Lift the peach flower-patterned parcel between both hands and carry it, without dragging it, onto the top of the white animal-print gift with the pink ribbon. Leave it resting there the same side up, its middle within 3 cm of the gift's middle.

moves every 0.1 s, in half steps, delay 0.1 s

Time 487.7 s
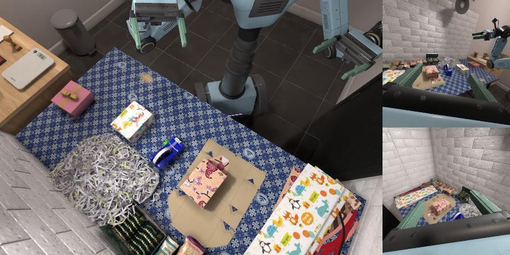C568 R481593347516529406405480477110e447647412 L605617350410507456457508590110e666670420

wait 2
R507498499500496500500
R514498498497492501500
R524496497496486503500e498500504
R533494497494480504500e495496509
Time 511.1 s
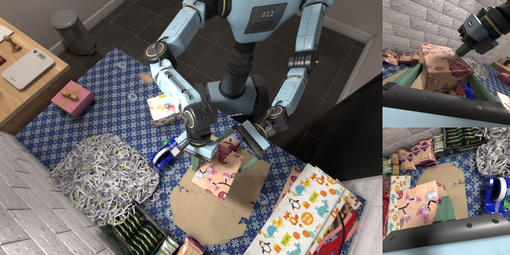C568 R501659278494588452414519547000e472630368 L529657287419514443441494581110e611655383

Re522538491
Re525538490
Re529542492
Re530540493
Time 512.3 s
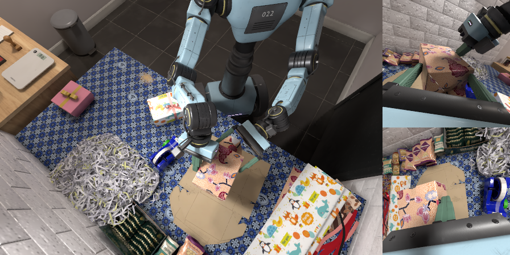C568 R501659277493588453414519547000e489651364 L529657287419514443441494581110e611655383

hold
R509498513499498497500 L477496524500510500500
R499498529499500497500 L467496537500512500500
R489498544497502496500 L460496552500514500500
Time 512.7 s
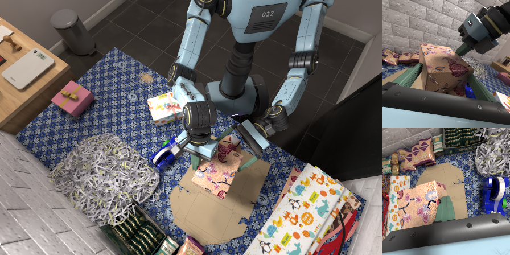C568 R500659279493588453414519548000e489652364 L529658289419514443442494581110e611656383

R482500556498504495500 L453496561500516500500
R476502569498504495500 L447498574500518500500
R471502575496504494500 L443498581500518500500
R467502578496504494500e426522552 L442500583500520500500
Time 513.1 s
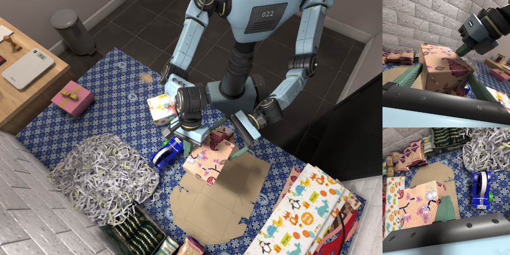C568 R493659292492587452417521552000e481659370 L522658299416514448447494585110e615661385

R467502578497506492500e408500561 L442500583500520500500
R464502578497506492500e399484570 L441500584500520500500
R466504579496506494500e399472579 L443500585500520500500
R464504578496506494500e401458589 L446502584501520498500
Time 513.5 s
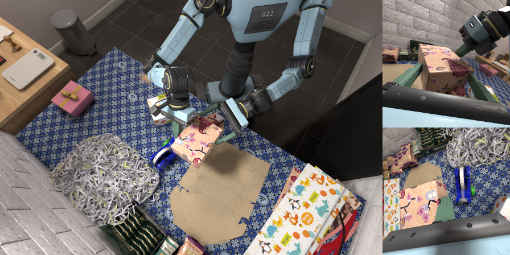C568 R484660308491586450421525556000e462660384 L513658314411514456455494589110e615667387

R464504578497506492500e411454594 L446500584500520500500
R466502575497504492500e435470588 L447500578500518500500
R469502569496504494500e450482585 L451500574500518500500
R470502568496504494500e463492580 L452500572500518500500
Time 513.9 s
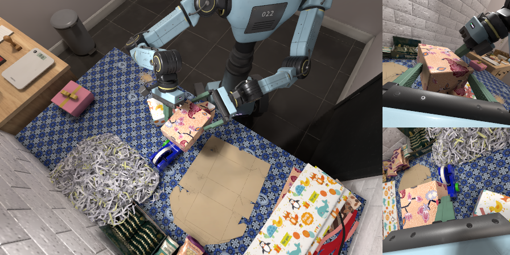C568 R475661325491585448425528559000e444653403 L504659328408514464463494593110e613671390

R473500567496504494500e480516570 L452500572502516501500
R470500568496506494500e497542563 L451500574502516501500e485498503
R466504570496506494500e504552567 L449502577500518500500e486492497
R464506576496506495500e504546576 L447502581500520500500e488482492
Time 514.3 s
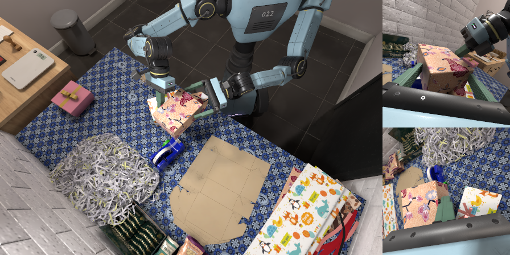C568 R467661339490584447428531562000e439656419 L496660341406514470469494595110e610673392

R462508579496506495500e505540586 L446506584500520500500e491476487
R464512576496508495500e508532590 L447512581502520501500e490472484
R467520569497508496500e515532584 L452520576502518501500e489472486
R473528558499506497500e519528577 L458528568500516500500e490474488
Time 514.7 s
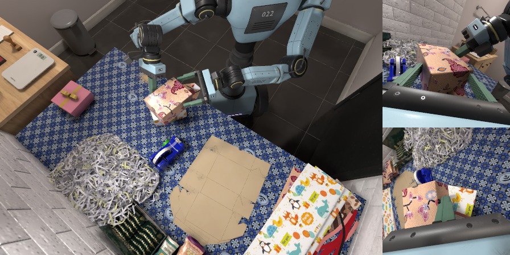C568 R458664355488583445433534566000e440665436 L487662355403514479478493597110e609670391

R481536542e519522568 L467536555500514500500e492478489
R491542527498502499500 L475542539e494482490
R501540512 L484542528
R505534503 L490534520
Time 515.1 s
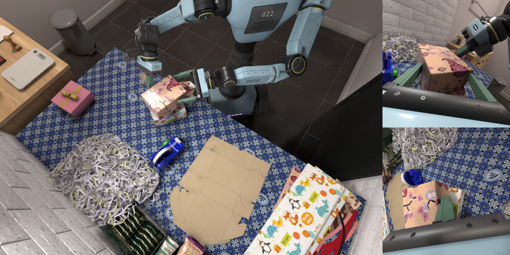C568 R453672364486583446436534569000e445671451 L482670362403514483482494598110e607669391

R508526497 L492526516
R508518497 L493516514
L493506514
hold
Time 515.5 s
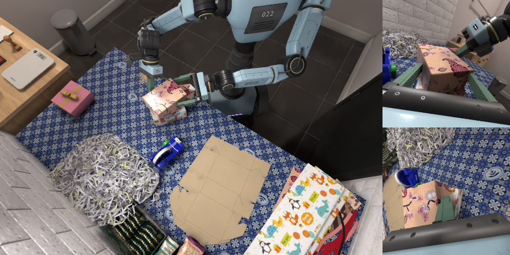C568 R453677364486583446436534569000e447673455 L482676362402514483482494598110e607670392

hold
R503500499 L493500514
R495502504 L496500512
R488500510 L504500505
R482498518 L515498492
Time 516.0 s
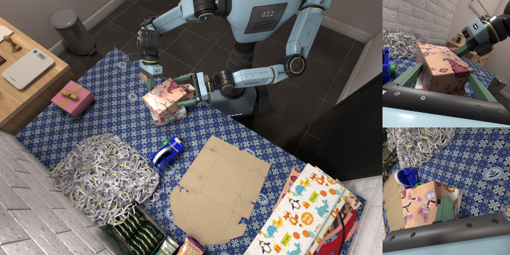C568 R452678365487583445436535568000e448674456 L482676363402514484483494598110e607670391

R480496526 L530496481
R480494530 L539494477
R485492524 L550494472501498498500
R489492517 L561496464502494496500
